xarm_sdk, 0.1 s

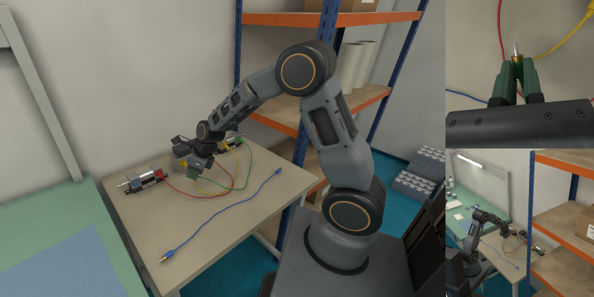R 538 -52 887, 35 12 -93, 31 -95 -1, 13. Base. Camera 162 456 1383, 38 -76 -53, -89 -45 -1
arm.set_servo_cartesian([537.7, -51.7, 887.4, -179.5, -21.9, 17.8])
arm.set_gripper_position(121)
base.move(0.0, 0.0, 0.0)

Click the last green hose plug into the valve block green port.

arm.set_servo_cartesian([539.2, -85.2, 887.4, -179.5, -21.9, 8.8])
arm.set_gripper_position(3)
base.move(-0.1, 0.0, 0.0)
